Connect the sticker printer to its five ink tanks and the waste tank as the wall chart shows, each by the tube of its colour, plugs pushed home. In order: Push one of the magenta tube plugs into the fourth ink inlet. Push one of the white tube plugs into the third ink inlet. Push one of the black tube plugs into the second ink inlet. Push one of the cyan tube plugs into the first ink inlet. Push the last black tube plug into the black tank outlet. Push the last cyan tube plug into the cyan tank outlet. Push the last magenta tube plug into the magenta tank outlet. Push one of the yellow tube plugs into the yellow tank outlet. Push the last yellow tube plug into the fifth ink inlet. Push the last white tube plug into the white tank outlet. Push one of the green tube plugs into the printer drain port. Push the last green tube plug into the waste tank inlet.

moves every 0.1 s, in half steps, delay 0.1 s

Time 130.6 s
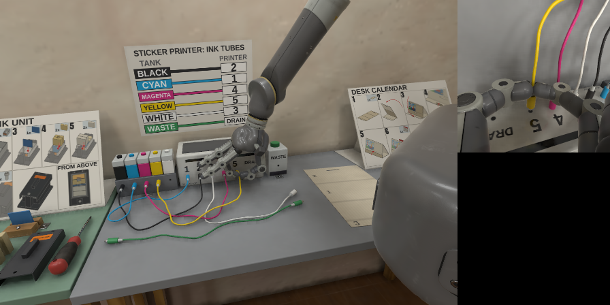C522 R502590426468595503406469483000t500486658i530614666m500508660r470620661e575449385

R496504507
R498504508
R497502510
R499502510
R498498512502498501500
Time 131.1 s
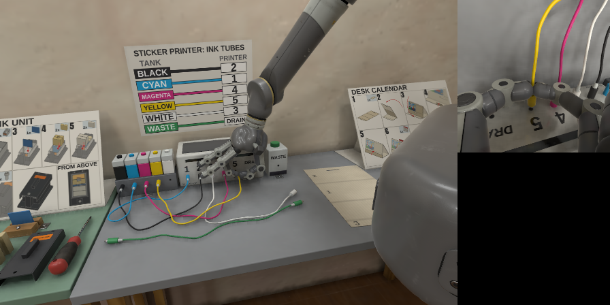C522 R501591428468595503406469483000t500487658i530614666m500508660r470620661e575452386

R498498512503494499500i500505496m500493496r500499501
R498498512504492499500
R498496514504490501500t500505497i500504497m500491495r500498502
R500496515504490501500
R498496518504492501500t500507496i500501499m500490494r500498502
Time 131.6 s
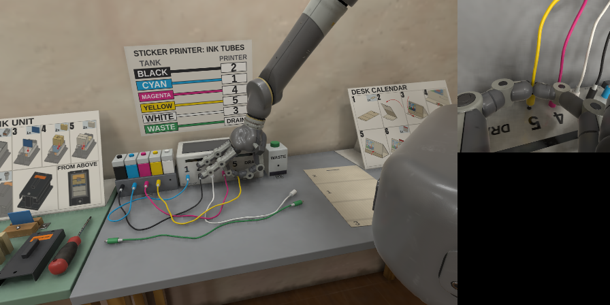C522 R501591429468595502408469477000t500486658i530616664m500508660r470619662e576453386

R496496520
R497494524504498501500i500499501m500489493r500498501
R496494526t500508495i500497502m500488493r500499501
R496494526
R494494525t500509495m500487492r500502499
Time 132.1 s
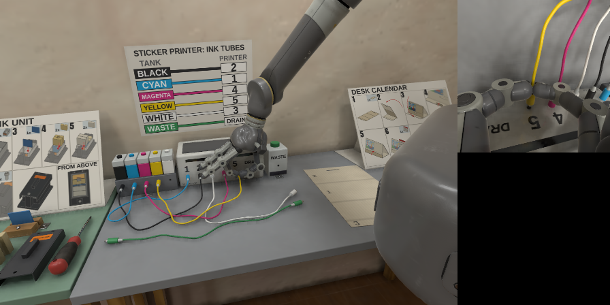C522 R501591429468595501408469474000t500486658i530617664m500508660r470614666e577454387

Ri500496502m500486491
Rt500510494i500495503m500485491r500499500
Ri500494504r500499501
Rt500511493i500494504m500484490r500496502
Ri500495503m500483489r500495504
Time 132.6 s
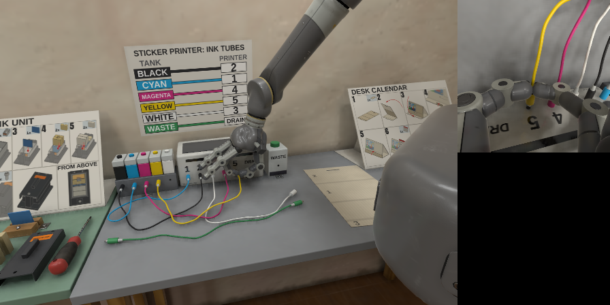C522 R501591430468595501408469474000t500486658i530609668m500508660r470614666e577454387

R497494516t500512493i500496502r500498501
R497494510t500512492i500497502m500482488r500502498
R497496503
R499496497t500513492i500497502m500480487r500503498
R501496490502504501500
